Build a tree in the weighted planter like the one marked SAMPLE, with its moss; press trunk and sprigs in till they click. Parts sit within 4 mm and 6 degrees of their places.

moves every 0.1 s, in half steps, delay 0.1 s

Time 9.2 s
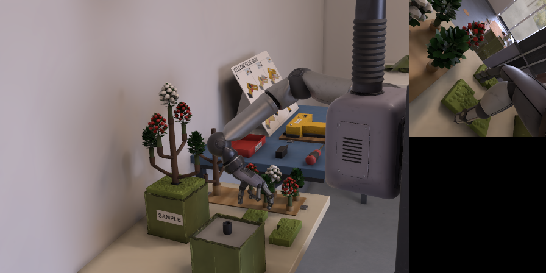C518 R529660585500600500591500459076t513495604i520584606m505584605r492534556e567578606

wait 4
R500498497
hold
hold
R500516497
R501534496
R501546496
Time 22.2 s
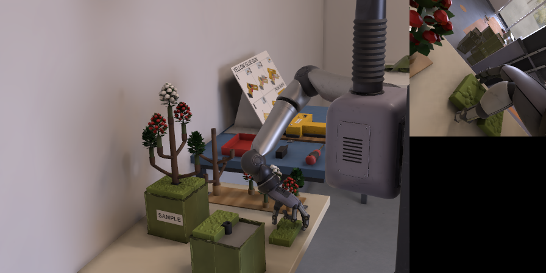C518 R551669568500600500591500458070t513498605i520581606m505580605r492534555e573578609

Rt499504500i500496500m500495500
Rt500504500m500495500
Rt500504500i500497500m500495500
Rt500504500i500497500m500495500
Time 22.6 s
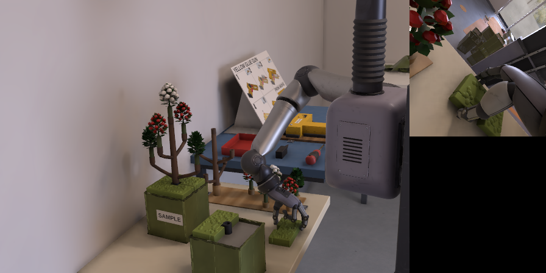C518 R551669568500600500591500458060t513503605i520576606m505574605r492534555e573577609

Rt500499500i500496500m499500500
Rm500501500
Ri500496500
hold
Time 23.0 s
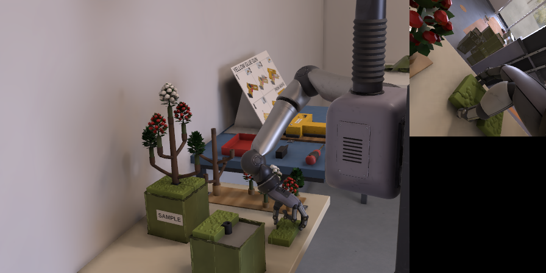C518 R551669568500600500591500458058t513502605i520573606m505574605r492534555e573577609

Rt500501500i500501500m500499500
Rt500508501i500499500m500496500r500500499
Rt501513500i500496500m500494499r500500497
Rt501515500i500493500m500493499
hold
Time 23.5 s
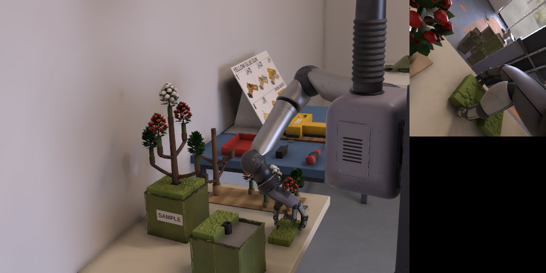C518 R551669568500600500591500458056t513504605i520573606m505572605r492534554e573577609

Ri499492500m500492499r500500498
Rt500513499r500500498
Rr500500498
hold
Rr500500498
R498494499
R500474497
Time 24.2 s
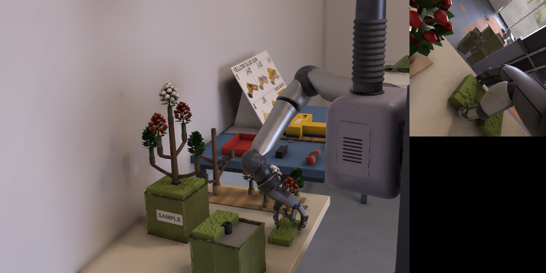C518 R551669568500600500591500458054t513504605i520571606m505572605r492534550e573577609

R499446494502500501500t500514500m500493499r500501498
R497416485502502504500e523452506
R491396473504504508500e526442503
R482388452504504508500e511440493
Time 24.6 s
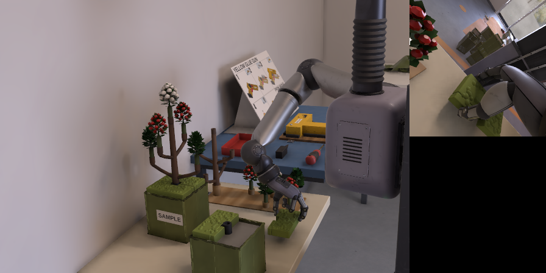C518 R551657566498600501590502457054t512504605i520571606m506572605r492535548e576570610

R471390434505504509500r500501499e489442481
R457398422504504508500
R445406415504504508500
R435416412504504508500
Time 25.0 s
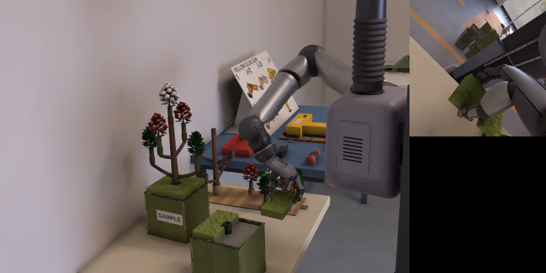C518 R544639554492600504589509455054t512504605i520571606m506572605r492536547e572561606

R428424407505504509500
R426436400505504509500
R428448394504506508500
R430462386504506508500
